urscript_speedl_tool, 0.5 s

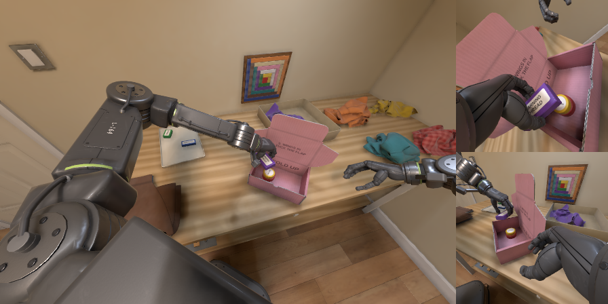R 409 435 259, -60 77 -21, -33 0 94, 34, tips 13 16 104, 18 63 105, 3 63 105, -11 63 102, -23 65 92. L 146 466 385, 9 99 13, -90 14 -42, 40, tips 12 -11 105, 20 -63 106, 5 -64 105, -9 -36 47, -18 -36 43. Base. Head 27 48. Camera 1387, 0 74 67, 100 0 0

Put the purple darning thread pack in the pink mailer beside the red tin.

speedl(in_tool([-0.001, -0.001, 0.000, 0.00, 0.00, 0.00]), a=5) # right
rq_move(148) # right
set_thumb([0.000, 0.000, 0.000]) # right
set_index([0.000, 0.000, 0.000]) # right
set_middle([0.000, 0.000, 0.000]) # right
set_ring([0.000, 0.000, 0.000]) # right
set_little([0.000, 0.000, 0.000]) # right
speedl(in_tool([0.120, -0.109, 0.086, -0.18, -0.09, 0.27]), a=5) # left
rq_move(176) # left
set_thumb([0.000, 0.000, 0.000]) # left
set_index([0.000, 0.000, 0.000]) # left
set_middle([0.000, 0.000, 0.000]) # left
set_ring([0.000, 0.000, 0.000]) # left
set_little([0.000, 0.000, 0.000]) # left
set_base([0.000, 0.000, 0.000])
set_head([0.00, 0.00])
